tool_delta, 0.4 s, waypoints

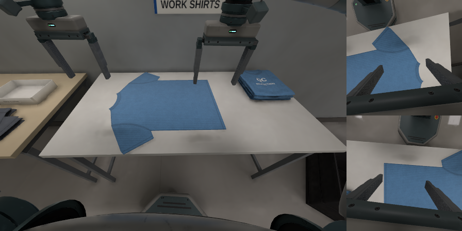R 150 232 369, 0 100 -1, -100 0 5, 128. L -314 225 397, 0 100 -1, -100 0 5, 128. Base. Head 3 49. Camera 535, 0 76 66, 100 0 0

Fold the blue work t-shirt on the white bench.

R508500496500499500500 L508500496500499500500 B500500500 E499500
